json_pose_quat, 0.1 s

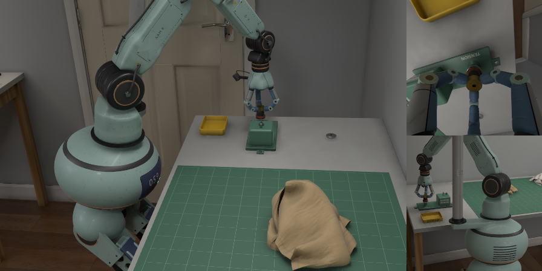R 305 363 854, 0 1 -100, 62 79 0, 22, tips 0 -19 131, 17 10 132, -16 9 132. Base. Camera 669 -1220 1549, -31 84 -44, 95 32 -5
{"arm": {"position": [0.305, 0.363, 0.854], "rotation": [0.001, -0.325, -0.946, -0.003], "gripper": 0.022, "thumb": [0.000, -0.019, 0.131], "index": [0.017, 0.010, 0.132], "middle": [-0.016, 0.009, 0.132]}, "base": [0.000, 0.000, 0.000]}

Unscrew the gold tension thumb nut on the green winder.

{"arm": {"position": [0.305, 0.362, 0.855], "rotation": [0.002, -0.094, -0.996, -0.002], "gripper": 0.007, "thumb": [0.000, -0.015, 0.129], "index": [0.011, 0.006, 0.128], "middle": [-0.010, 0.005, 0.128]}}
